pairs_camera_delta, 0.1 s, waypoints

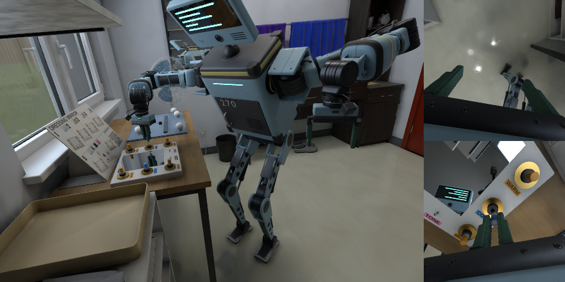R -327 -18 1109, 8 92 39, -94 -6 34, 12. L 368 6 683, 10 92 39, -94 -4 34, 110. Base. Camera 474, -9 -92 -39

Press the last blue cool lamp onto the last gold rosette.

R: position x=+0 y=+3 z=-3 rotation rx=-0.1 ry=+0.0 rz=+0.0 grip=-12 | L: position x=+0 y=+0 z=+0 rotation rx=+0.2 ry=+0.0 rz=+0.1 | base forward=+0 left=+0 turn_left=+0.0
